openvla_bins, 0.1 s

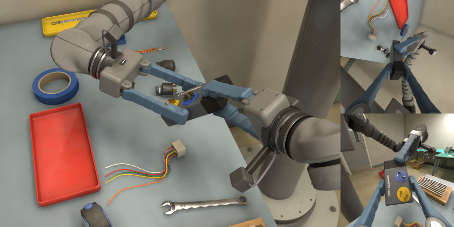R 33 -23 704, 90 40 -16, -40 61 -69, 69. L 82 -24 651, -48 -30 83, -48 -71 -53, 31. Camera 685, -2 -67 -74

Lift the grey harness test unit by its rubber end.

128 128 128 128 128 128 104 128 128 128 128 128 128 20
